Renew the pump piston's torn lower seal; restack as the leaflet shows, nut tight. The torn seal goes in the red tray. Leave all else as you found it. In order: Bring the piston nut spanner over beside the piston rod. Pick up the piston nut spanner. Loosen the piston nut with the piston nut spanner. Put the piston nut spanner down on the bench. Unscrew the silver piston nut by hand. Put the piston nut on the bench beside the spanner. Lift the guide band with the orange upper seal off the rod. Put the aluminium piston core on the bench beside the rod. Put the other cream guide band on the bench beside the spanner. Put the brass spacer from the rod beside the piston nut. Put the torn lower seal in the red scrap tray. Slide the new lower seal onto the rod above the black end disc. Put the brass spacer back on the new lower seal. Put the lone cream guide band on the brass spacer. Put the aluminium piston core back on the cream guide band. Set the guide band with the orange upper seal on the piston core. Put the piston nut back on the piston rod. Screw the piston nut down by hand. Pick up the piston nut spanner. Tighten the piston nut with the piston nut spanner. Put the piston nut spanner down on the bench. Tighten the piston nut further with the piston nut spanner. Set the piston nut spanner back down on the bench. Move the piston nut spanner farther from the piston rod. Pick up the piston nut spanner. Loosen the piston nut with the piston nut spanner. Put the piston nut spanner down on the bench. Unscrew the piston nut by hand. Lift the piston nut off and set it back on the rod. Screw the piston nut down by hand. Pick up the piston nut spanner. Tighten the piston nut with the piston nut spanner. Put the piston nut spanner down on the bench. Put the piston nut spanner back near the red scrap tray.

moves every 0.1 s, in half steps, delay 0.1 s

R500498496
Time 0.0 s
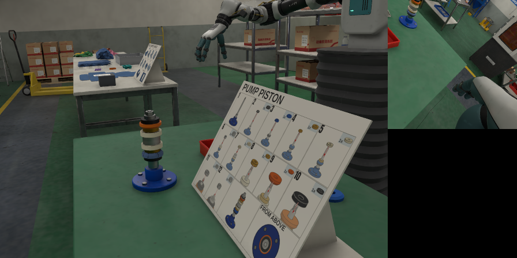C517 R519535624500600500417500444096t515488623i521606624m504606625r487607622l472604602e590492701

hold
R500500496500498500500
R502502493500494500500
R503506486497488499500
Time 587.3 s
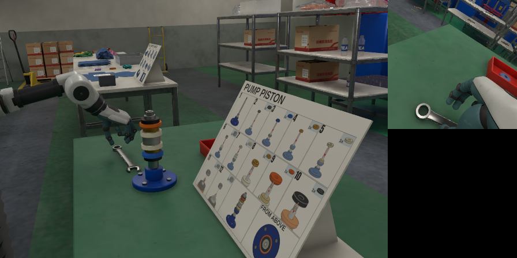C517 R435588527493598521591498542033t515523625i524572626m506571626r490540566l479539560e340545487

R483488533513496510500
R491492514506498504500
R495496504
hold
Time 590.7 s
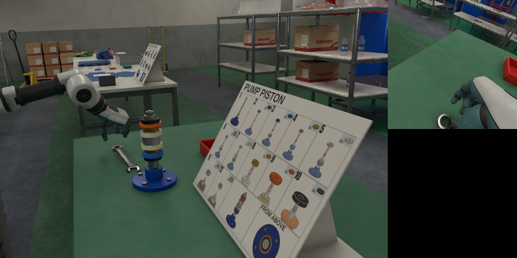C517 R431588535485594531590500544033t515512624i515578625m506544575r490540566l479539560e340545488

R497504503t500504500m500500501r500500501l500501500
R499504503t500503500m500500501r500500501
R498506501
R498508501l500499500
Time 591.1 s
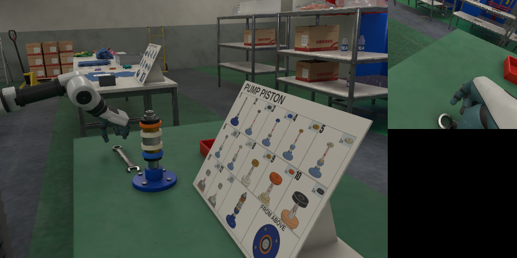C517 R431590536485594531590500543029t515516624i515576625m506544574r490540566l479540559e340545489

R498516501
R498526501
R498530501
R498528501
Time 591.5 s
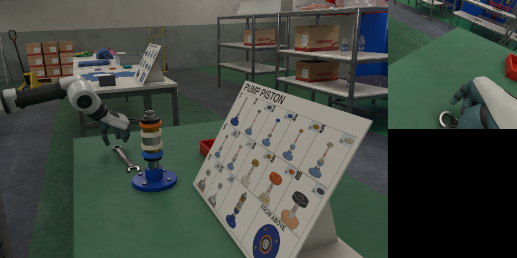C517 R432593535485594531590500543028t515517624i515576625m506544574r490540566l479539560e340545489

R498518501
R499510503
hold
hold
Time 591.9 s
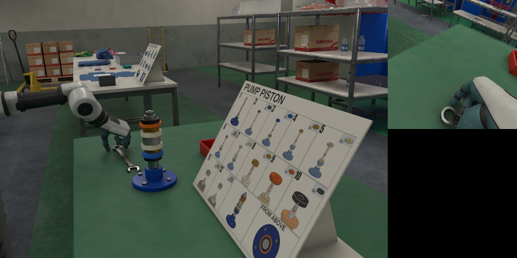C517 R432598535485594531590500543029t515516624i515576625m506544574r490540566l479539560e341545489

hold
Rt500505500i500495500
hold
Ri500495500
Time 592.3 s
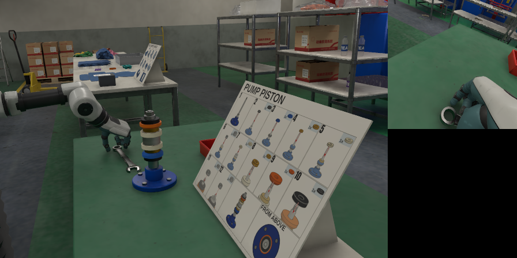C517 R432598535485594531590500543027t515517624i515574625m506544574r490540566l479539560e341545489

Rt500505500i500495500
Ri500495500
Rt500505500i500495500
Rt500506500i500495500
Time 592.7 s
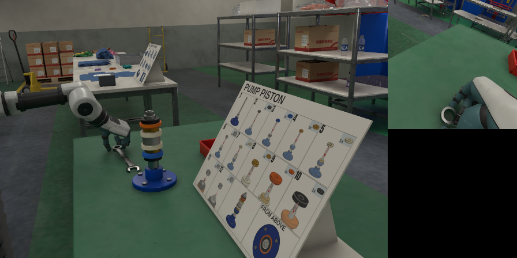C517 R432598535485594531590500543021t516520625i516568626m506544574r490540566l479539560e341545489

Ri500495500
Rt499507500i500494500
Rt499507500i500494500
Rt499504499i500497499
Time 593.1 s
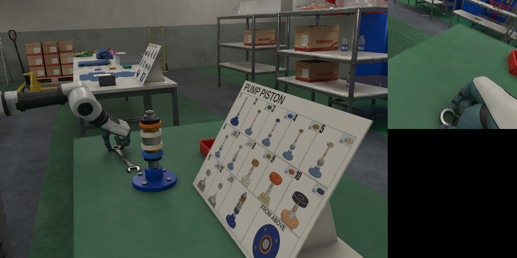C517 R432598535485594531590500543015t516523625i515563626m506544574r490540566l479539560e341545489

Rt500510497i501492497m500500499r500500498l500500499
Rt500517495i502486495m500500497r500500497l501500497
Rt501521494i503483494r500500497
Rm500500497r500500497l501501497
Rm500500497r500500497
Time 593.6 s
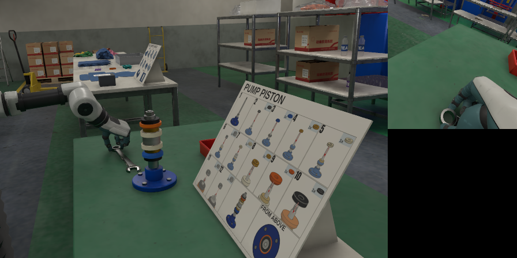C517 R432598535485594531590500543013t516525624i516561625m506544572r490540563l479539557e341545489

Rt500519495m500500497r500500497l501500498
Rm500500497r500500497l500500498
hold
Rm500500497r500501497l500500498
R496498501
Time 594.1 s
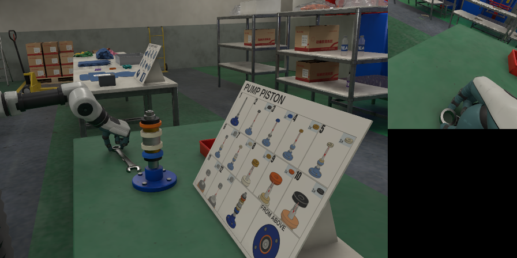C517 R432598535485594531590500543013t516525624i516561625m506544567r490540559l479540554e341545489

R496492501m500500497l500501498
R498484501t500516496i502486495m500500497r500501499
R499472503t500511498i501491497
R499460503503500501500t500509498i501492498m500501499r499501499l500501499
